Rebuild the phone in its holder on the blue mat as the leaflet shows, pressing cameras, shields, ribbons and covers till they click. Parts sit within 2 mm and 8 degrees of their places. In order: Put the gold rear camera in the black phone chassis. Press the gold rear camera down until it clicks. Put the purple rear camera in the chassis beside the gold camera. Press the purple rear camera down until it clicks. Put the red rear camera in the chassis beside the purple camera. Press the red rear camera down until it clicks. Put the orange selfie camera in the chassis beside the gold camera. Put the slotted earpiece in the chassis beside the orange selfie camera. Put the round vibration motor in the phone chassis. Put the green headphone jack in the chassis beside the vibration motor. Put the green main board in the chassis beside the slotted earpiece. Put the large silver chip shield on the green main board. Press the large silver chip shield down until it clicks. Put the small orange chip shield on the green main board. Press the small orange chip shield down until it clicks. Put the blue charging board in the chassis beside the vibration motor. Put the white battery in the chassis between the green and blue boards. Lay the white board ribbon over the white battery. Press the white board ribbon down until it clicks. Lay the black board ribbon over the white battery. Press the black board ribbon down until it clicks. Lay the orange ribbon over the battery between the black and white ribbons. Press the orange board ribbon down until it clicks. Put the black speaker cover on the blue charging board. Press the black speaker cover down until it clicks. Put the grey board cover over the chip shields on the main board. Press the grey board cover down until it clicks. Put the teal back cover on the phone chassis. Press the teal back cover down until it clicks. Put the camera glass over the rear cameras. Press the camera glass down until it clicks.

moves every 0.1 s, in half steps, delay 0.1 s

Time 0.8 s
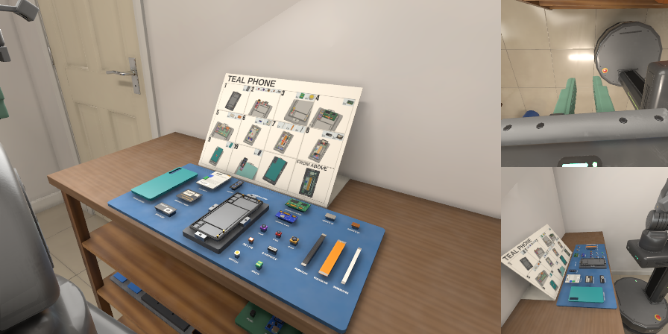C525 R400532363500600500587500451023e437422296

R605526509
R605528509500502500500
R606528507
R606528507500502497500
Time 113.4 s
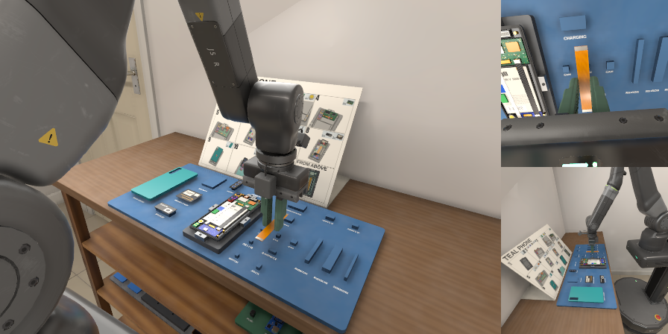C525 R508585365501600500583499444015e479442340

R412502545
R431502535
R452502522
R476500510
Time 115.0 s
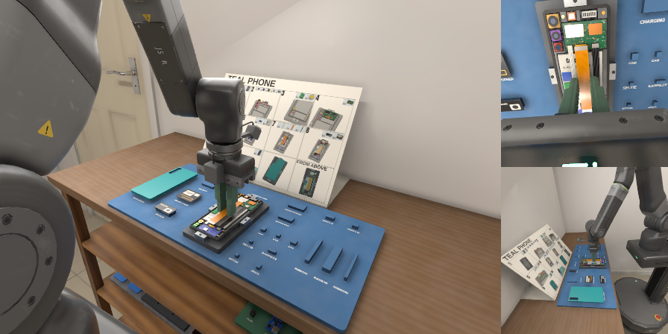C525 R487586376500600500583500444015e465443345

R500504497
R501504499
R500504500500500500510
R499502499500500500505
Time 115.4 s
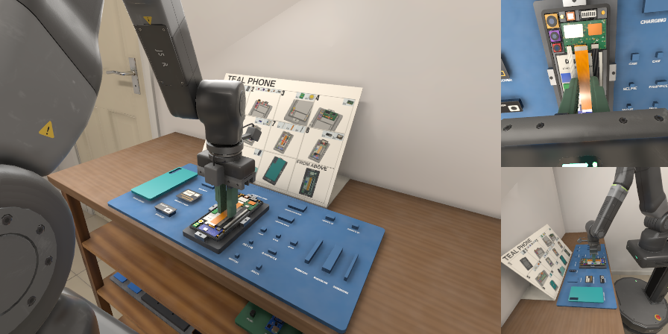C525 R488587376500600500583500444015e465443346

hold
hold
hold
hold
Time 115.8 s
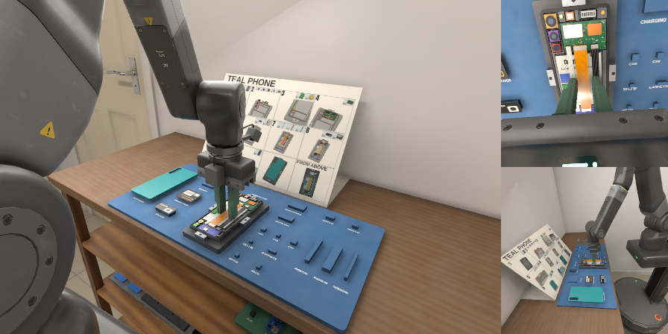C525 R488587376500600500583500444020e465443346

hold
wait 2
R501494499
R500490497500500500480
R500492497
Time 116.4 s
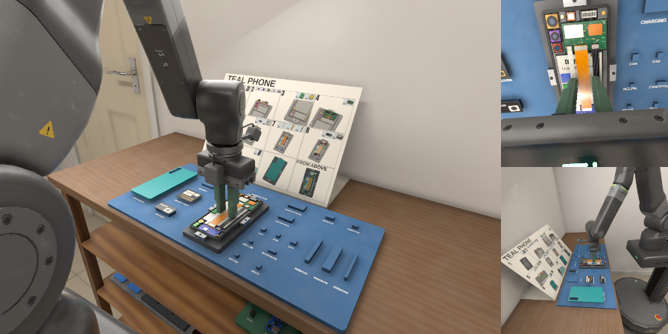C525 R488586376500600500583500444020e465443346

hold
hold
R499498499
hold
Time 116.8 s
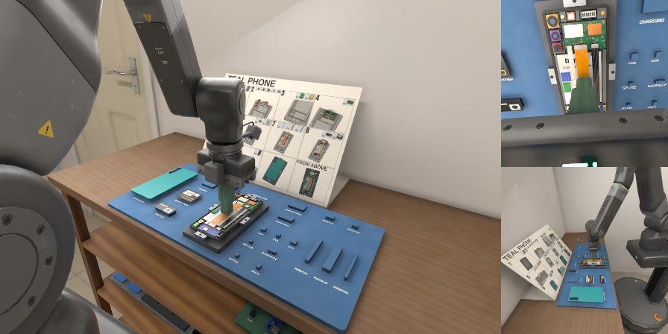C525 R487586376500600500583500444000e465443345

hold
R500502497
R500506497
R500514497
R500518500
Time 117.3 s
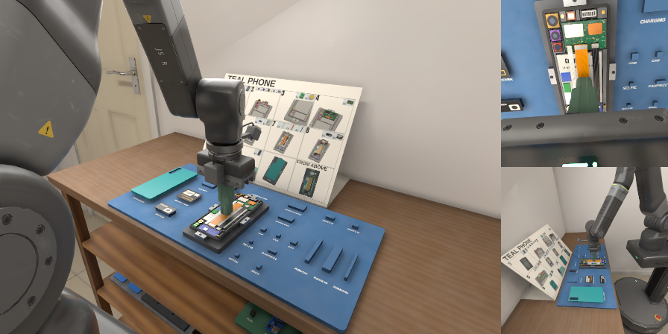C525 R487586376500600500583500444000e465443346

R500514497
R500514497
hold
hold
R500502497
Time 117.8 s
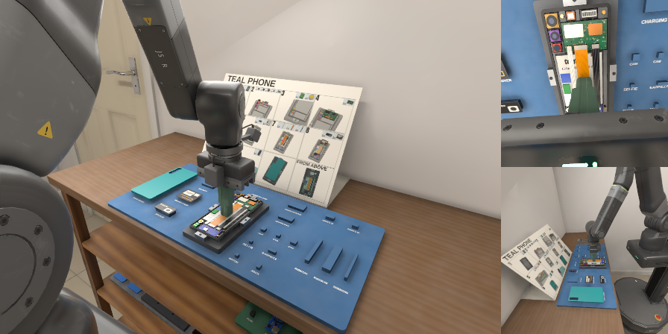C525 R487587376500600500583500444000e465444347

R497490500500500500540
R482486504500500500540
R460490508500500500540
R439496515500500500540
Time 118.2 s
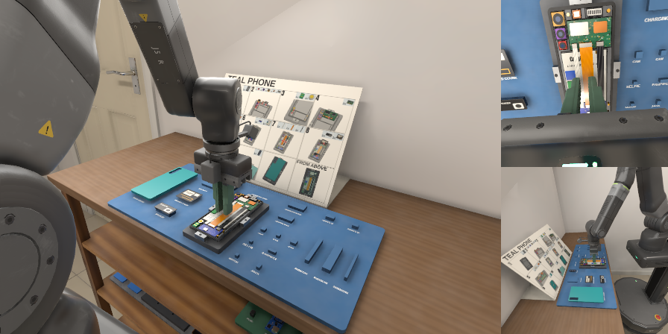C525 R485585377500600500583500444021e463443345

R425496521500500500529
R418498522
R418504522
R421512522
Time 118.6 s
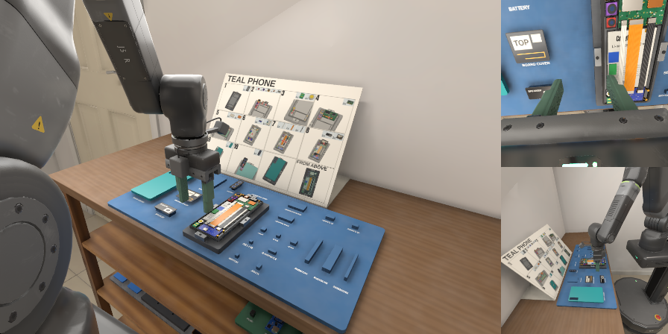C525 R468585382500600500582499443061e453442346

R424516522
R438514517
R458510511
R480506503
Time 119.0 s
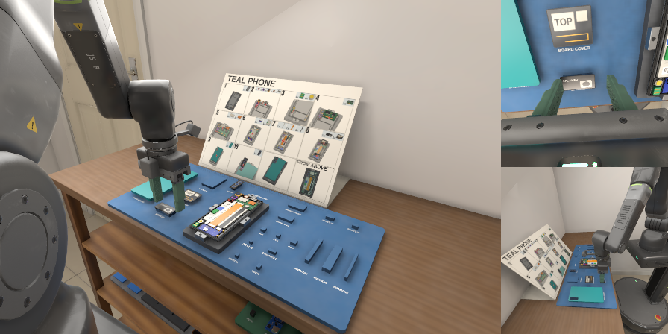C525 R453589387501600500583499444061e442445349

R496500499
hold
hold
R500504497
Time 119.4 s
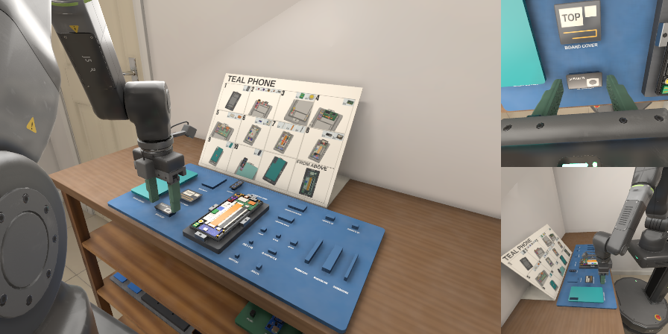C525 R452589387500600500583500444061e441446350

R500510497
R500510497
R501506499
R501502499
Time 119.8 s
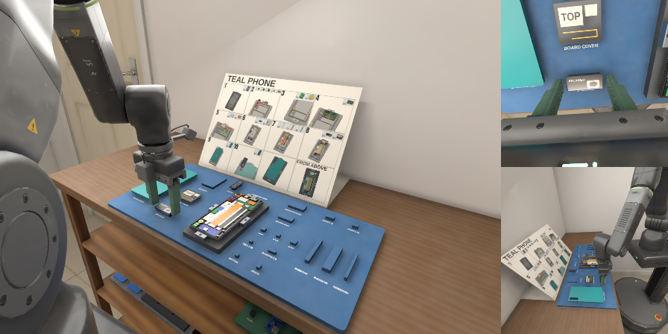C525 R451591387500600500583500444061e441447351

hold
R500500497500500500486
hold
hold
R501498499
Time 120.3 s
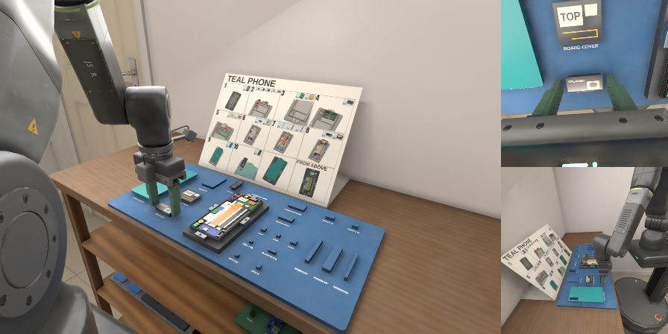C525 R451591387500600499583500444061e440448352

hold
hold
hold
R500498497501500501495
hold
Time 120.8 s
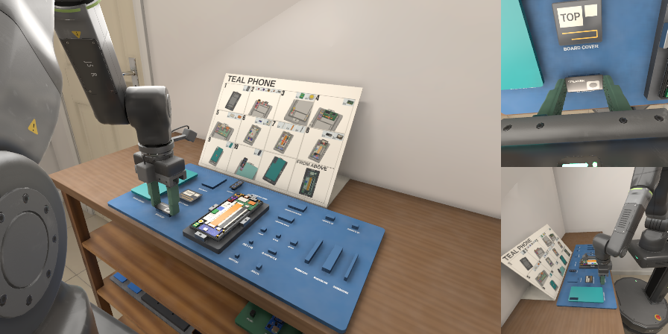C525 R451591387500600500583500444051e441448352

hold
R501488499
R504480496
R517480486
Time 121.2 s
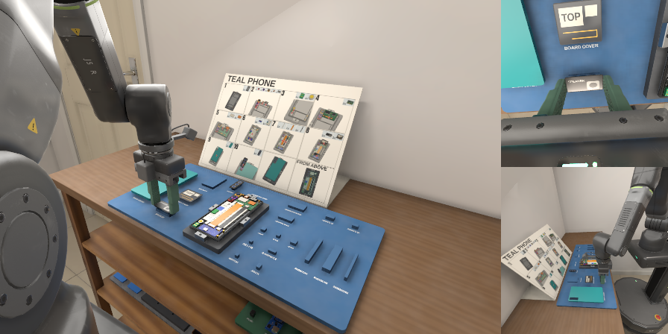C525 R452590387500600500583500444051e441447351

R533484473
R550484459
R561482448
R565484446
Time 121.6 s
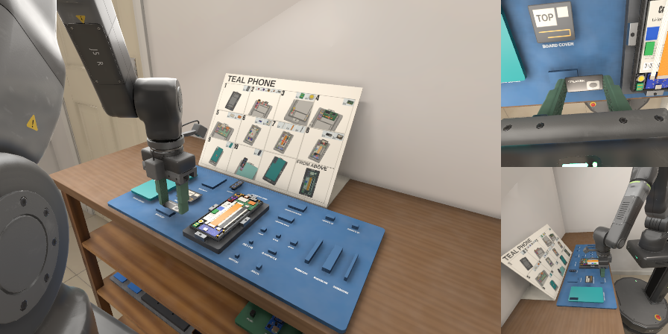C525 R460586380499600500583501444051e445443347

R567492445500500497500
R567498445
R561500448
R548502458
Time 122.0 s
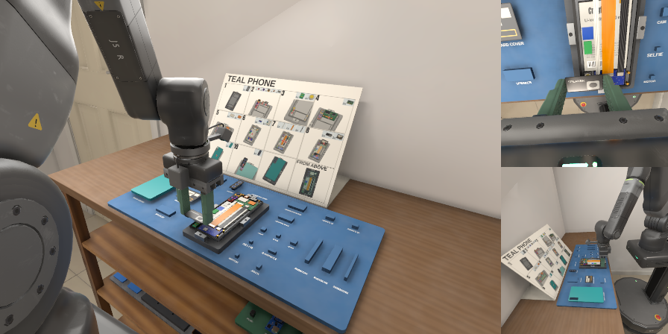C525 R474585368500600500583500444051e455439342

R534502469
R517502486
R504500496
hold
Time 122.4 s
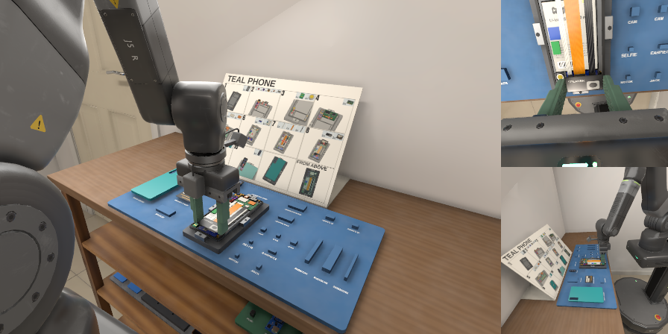C525 R480585363500600500583500444051e460439341

hold
R500502497
R500506497
R500508497
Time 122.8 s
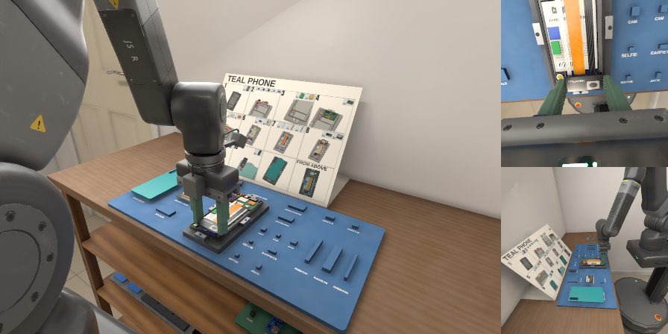C525 R480586363500600500583500444051e460439341

R501506499500500500510
R500502500500500500505
hold
hold
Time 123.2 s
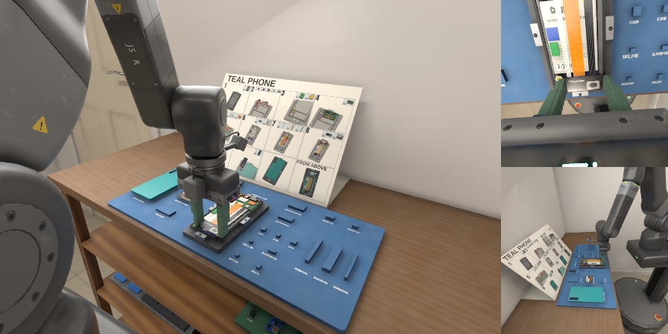C525 R480587363500600500583500444057e461440343

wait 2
R500492497
R501486499500500500460
R501490499500500500460
R500496500500500500465
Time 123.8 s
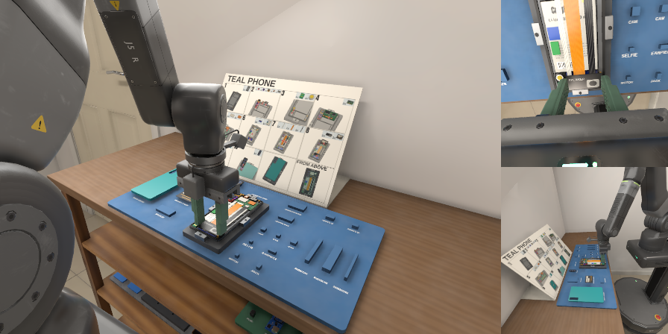C525 R481585363500600500583500444035e461439341

hold
hold
R500500497
hold
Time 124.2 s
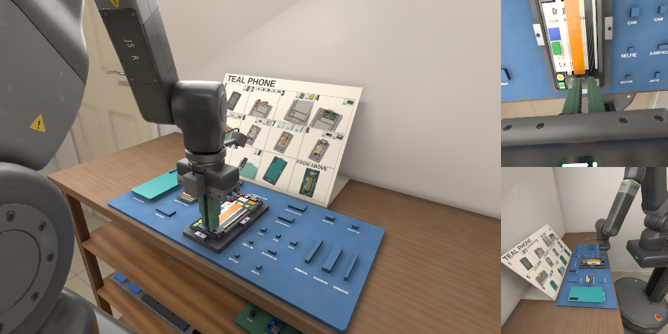C525 R481585364500600500583500444000e460439341

hold
hold
R499502499
R500506500
R501514499
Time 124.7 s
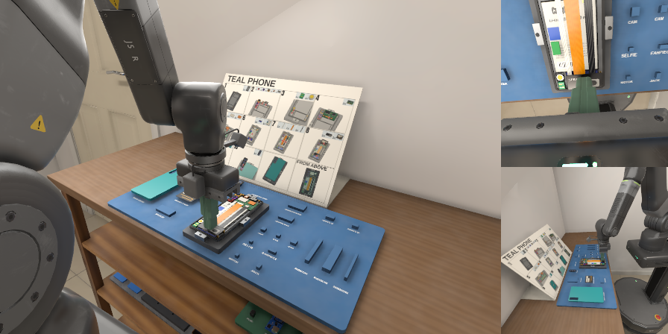C525 R480586364500600500583500444000e460439341

R500520497
R500518497
R500518497
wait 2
R500504497
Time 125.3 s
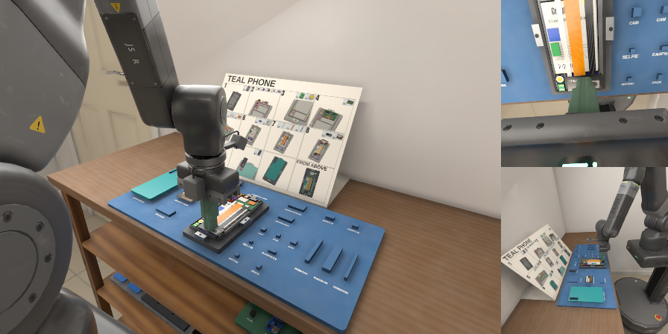C525 R480587364500600500583500444000e461440343

R499490501499500501540
R490486518500500500540
R480490540500500500540
R469496562500500500540
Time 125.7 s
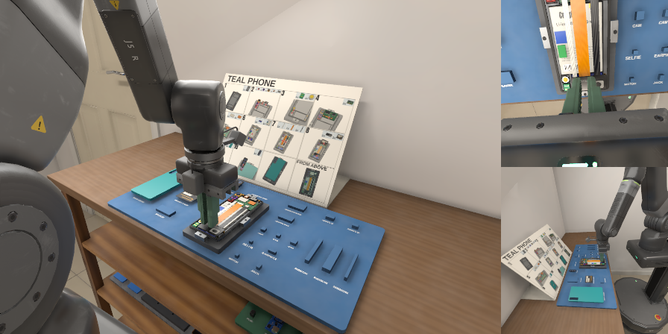C525 R479585367500600500583500444019e460439341

R463498579500500500531
R459502586
R459506586
R459508586
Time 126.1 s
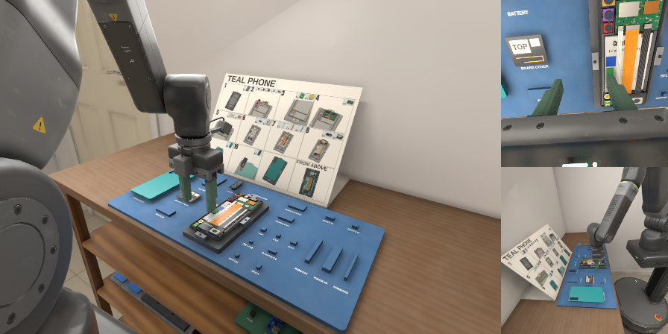C525 R471585384500600499583499444061e454443347

R460508582
R467512564
R479516544
R490510521
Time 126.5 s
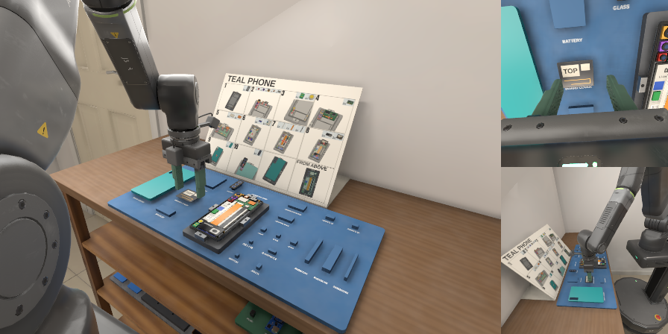C525 R463588400500600499583499444061e449449354

hold
R500498497
hold
R501500499
R501508499
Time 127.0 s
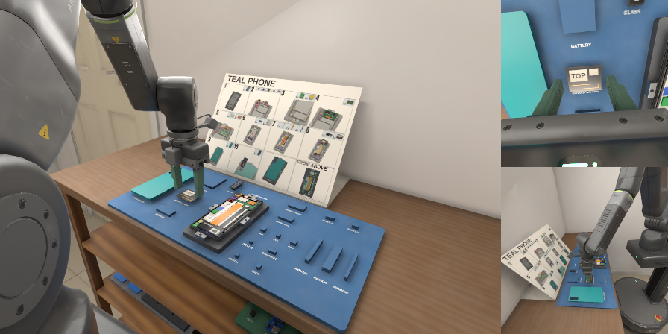C525 R462589402500600500583500444061e448451356

R500514497
R500512497
R500508497
hold
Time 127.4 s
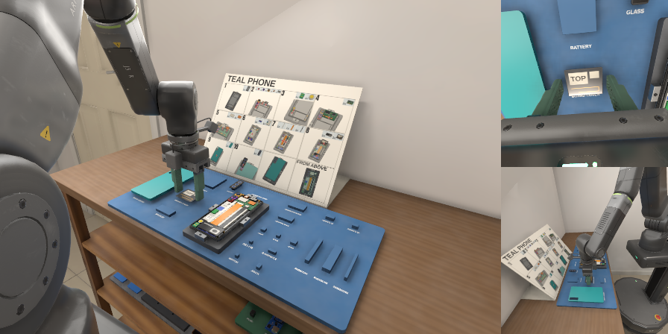C525 R462591402500600499583499444061e448453358

hold
R501498499501500501486
hold
hold
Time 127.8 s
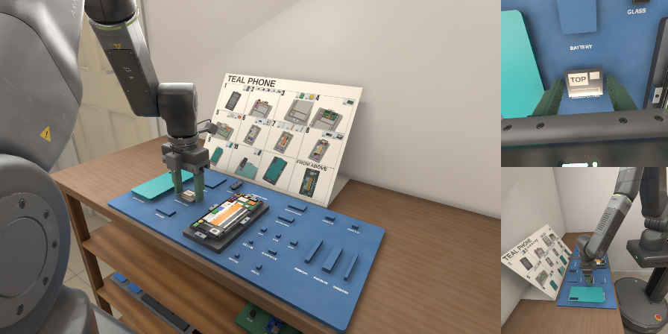C525 R462592402500600500583500444061e448453358

R500498497
hold
hold
hold
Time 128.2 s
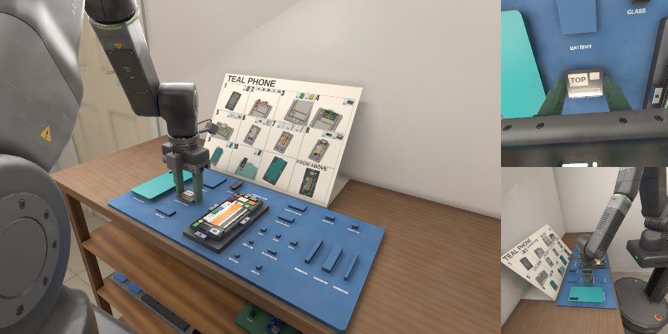C525 R462592402500600500583500444051e448453358

R501498499500500500495
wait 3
R500488497
R504478496
R520478489
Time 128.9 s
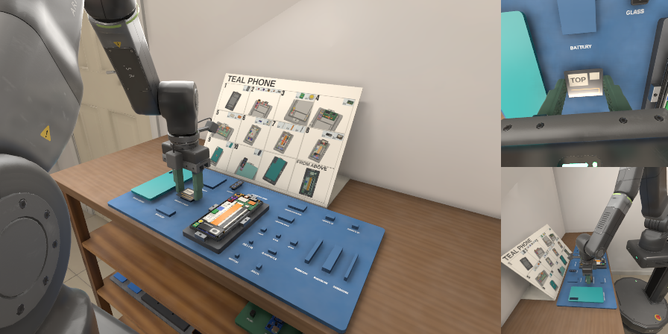C525 R462590402500600500583500444051e448452358

R540484483
R561484476
R575480471
R581484468
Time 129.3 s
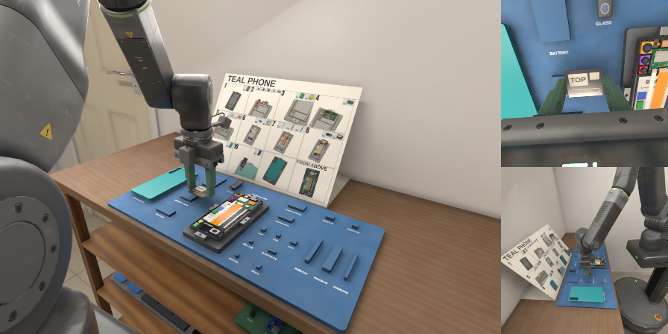C525 R472587399499600500583500444051e453449354

R581492468
R581498468
R579500469
R562500475
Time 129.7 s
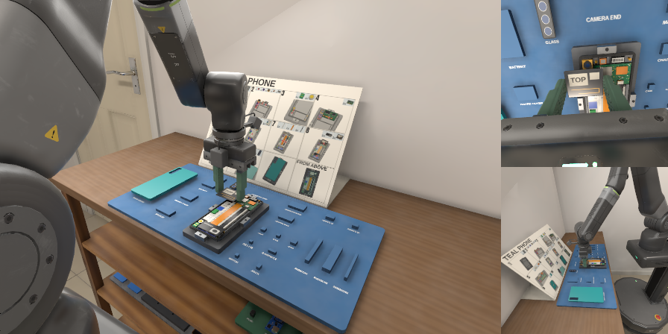C525 R490585392499600500583501444051e464447351

R541502482
R521500490
hold
hold
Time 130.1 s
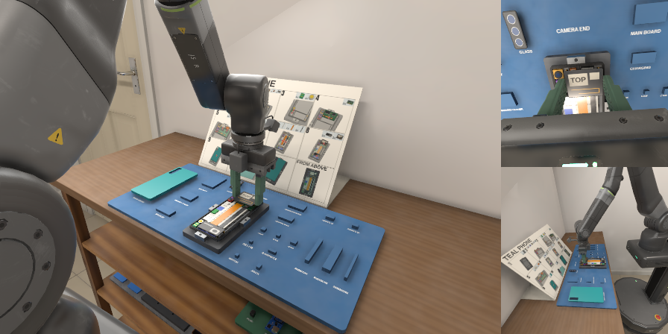C525 R498586389500600500583500444051e471448350

hold
R499500499
hold
R499500499
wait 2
R499500499
R499502499501502499500
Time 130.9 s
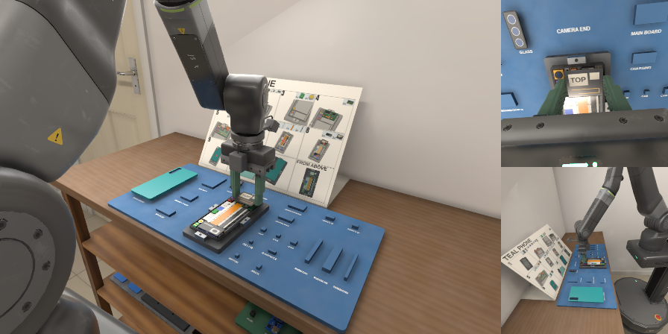C525 R498586389500600500583500444051e471448350

R500504497
R500504497500500500510
R499502499500500500505
hold
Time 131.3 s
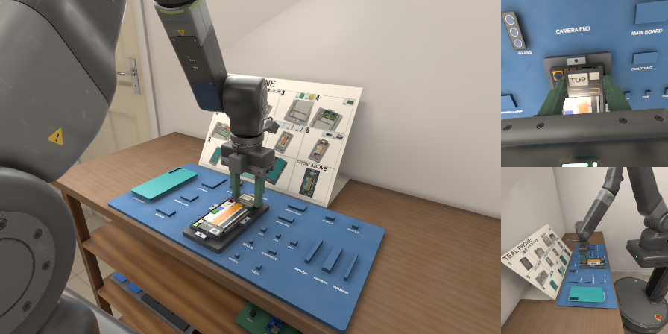C525 R498587389500600500582500443051e471448351

hold
hold
hold
hold
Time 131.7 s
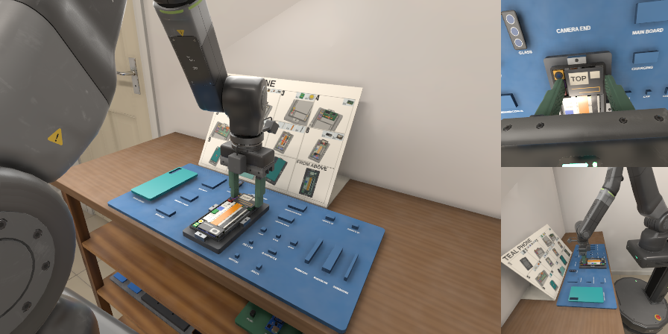C525 R498587389500600500582500443056e471448351

hold
R501494499
R501490499500500500460
R500490497500500500460
R500496497500500500460
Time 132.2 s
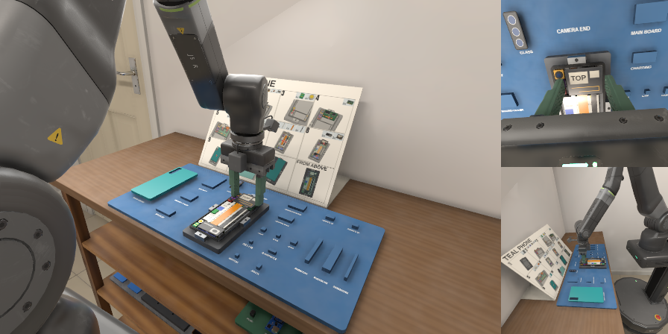C525 R498585389500600500582500443056e470447350

R499498499500500500460
R499500499500500500472
hold
hold
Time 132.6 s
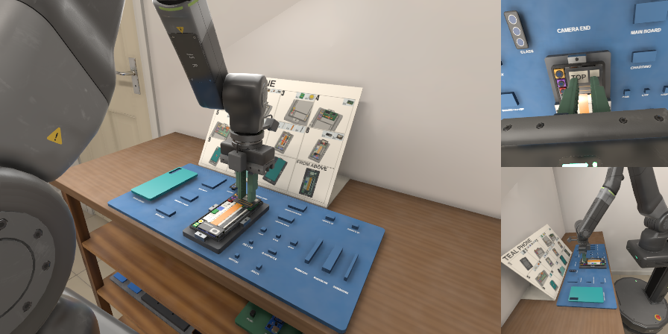C525 R498585389500600500582500443014e470447350

R501498499
hold
R500502497
R499506499
R499516499
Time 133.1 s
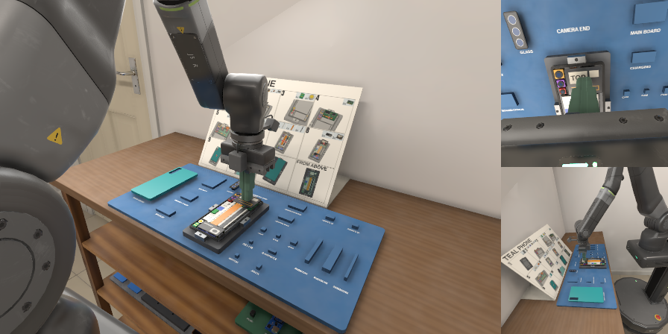C525 R498586389500600500582500443000e470447350

R500522500
R499522499
hold
hold
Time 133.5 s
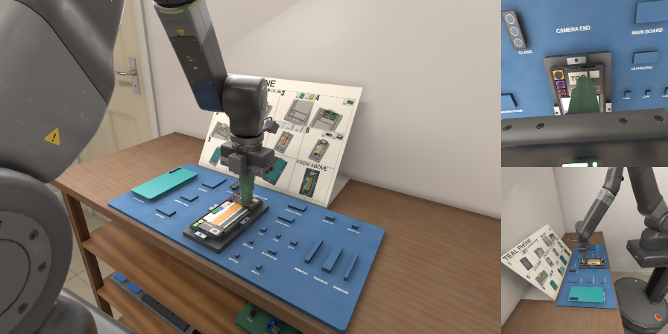C525 R498587389500600500582500443000e471448351

R501506499
R497492500500500500540
R480488508500500500540
R459490518500500500540
R438494528500500500540
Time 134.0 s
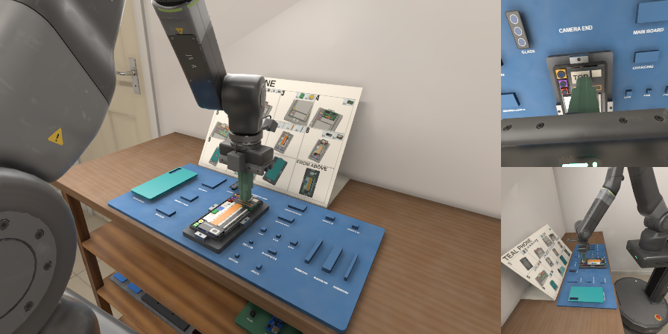C525 R496585390500600500582500443000e469447350

R422496535500500500540
R415498537500500500540
R416498538500500500536
R418500539
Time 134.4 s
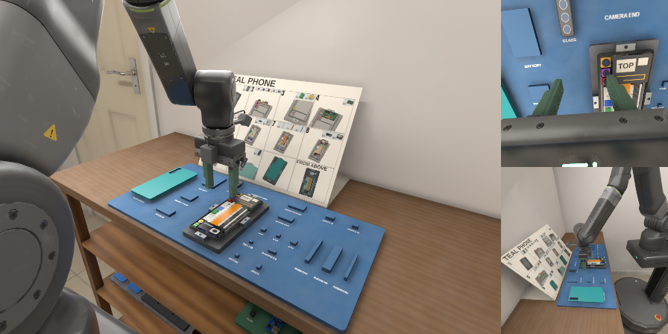C525 R480585397500600500582500443071e459448353

R416504538
R415508539
R416508538
R418510539
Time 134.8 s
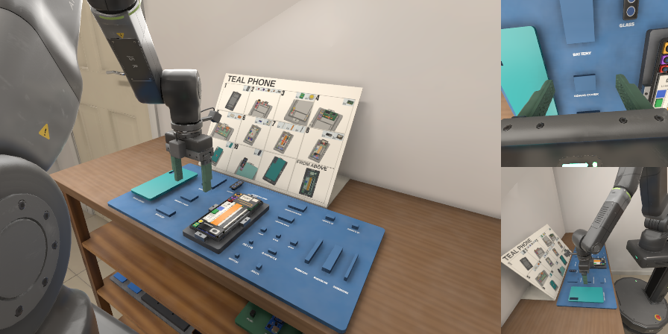C525 R462586407501600499582499443086e448451356

R421512537
R436508530501498501500
R456504518
R480502508
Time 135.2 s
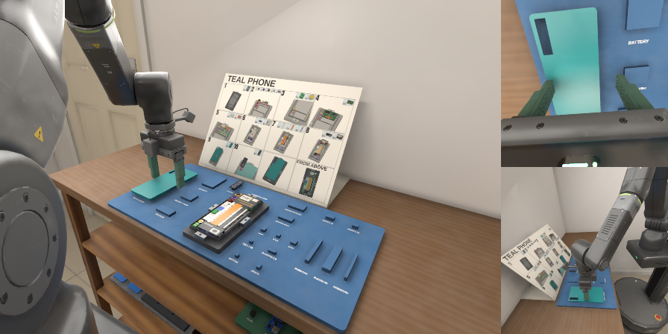C525 R445588415501600499582499443086e438456359

hold
hold
R500498497
hold
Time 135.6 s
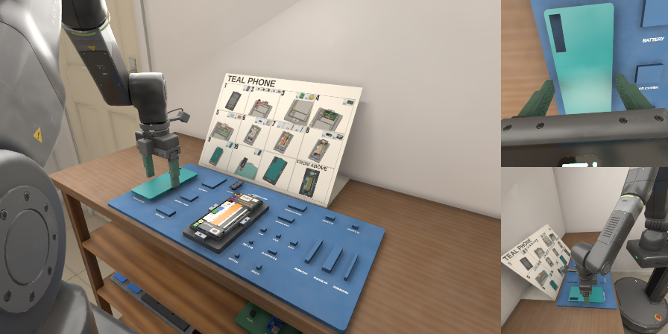C525 R442589416500600500583500444086e436456360

hold
hold
R503496497
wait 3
R501504496
R501510496
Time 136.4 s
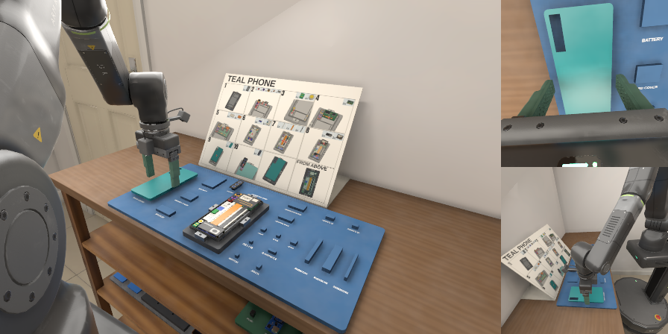C525 R442589416500600500583500444086e437456360

R501510496
R501506496
R501502499
R501500499
